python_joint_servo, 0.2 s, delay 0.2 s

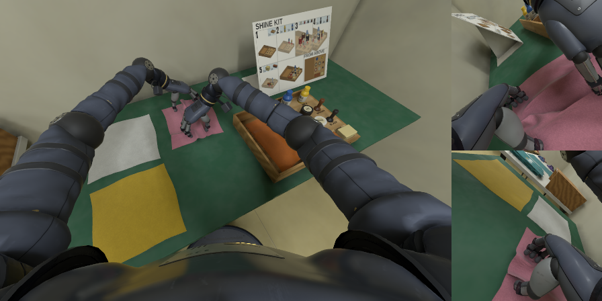R joints 64 3 -64 57 90 -79 -67, 542 86 15, 0 1 -100, -37 93 1, 54, tips 15 12 124, 21 80 125, 4 82 125, -12 78 122, -27 80 109. L joints 71 21 -68 40 100 -64 -60, 698 149 14, 1 -1 -100, -37 93 -2, 82, tips 15 3 124, 21 -93 126, 4 -95 125, -12 -91 122, -28 -93 108. Torso joints 628. Base. Head -3 57. Camera 119 -4 525, 54 -3 -84, -5 -100 0
right.servo_j([1.125, 0.044, -1.113, 0.994, 1.563, -1.378, -1.170])
right.gripper.move(0.054)
right.move_thumb(0.015, 0.012, 0.124)
right.move_index(0.021, 0.080, 0.125)
right.move_middle(0.004, 0.082, 0.125)
right.move_ring(-0.012, 0.078, 0.122)
right.move_little(-0.027, 0.080, 0.109)
left.servo_j([1.247, 0.361, -1.183, 0.695, 1.738, -1.124, -1.051])
left.gripper.move(0.082)
left.move_thumb(0.015, 0.003, 0.124)
left.move_index(0.021, -0.093, 0.126)
left.move_middle(0.004, -0.095, 0.125)
left.move_ring(-0.012, -0.091, 0.122)
left.move_little(-0.028, -0.093, 0.108)
torso.move(0.628)
base.move(0.000, 0.000, 0.000)
head.move(-0.051, 1.002)

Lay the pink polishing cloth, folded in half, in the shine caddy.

right.servo_j([1.121, 0.044, -1.110, 0.986, 1.568, -1.377, -1.180])
right.gripper.move(0.067)
right.move_thumb(0.015, 0.004, 0.124)
right.move_index(0.021, 0.089, 0.125)
right.move_middle(0.004, 0.089, 0.125)
right.move_ring(-0.012, 0.089, 0.122)
right.move_little(-0.027, 0.090, 0.109)
left.servo_j([1.248, 0.355, -1.184, 0.680, 1.737, -1.127, -1.056])
left.gripper.move(0.026)
left.move_thumb(0.017, -0.036, 0.121)
left.move_index(0.020, -0.073, 0.125)
left.move_middle(0.004, -0.080, 0.125)
left.move_ring(-0.012, -0.084, 0.122)
left.move_little(-0.028, -0.086, 0.109)
base.move(0.000, 0.000, 0.001)
head.move(-0.053, 0.999)
